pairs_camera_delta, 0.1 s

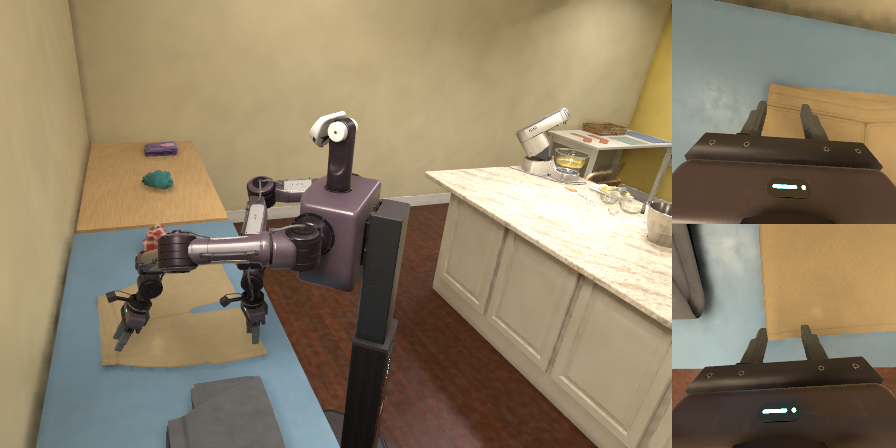R -269 356 1503, -8 90 42, -45 -41 80, 48. L -663 358 1424, -51 85 14, -45 -41 79, 49. Base. Camera 1846, 8 -90 -42

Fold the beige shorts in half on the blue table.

R: position x=-3 y=+20 z=+11 rotation rx=+0.1 ry=+0.2 rz=+0.3 | L: position x=-2 y=+19 z=+10 rotation rx=+0.1 ry=+0.3 rz=+0.2 | base forward=+0 left=+0 turn_left=+0.0
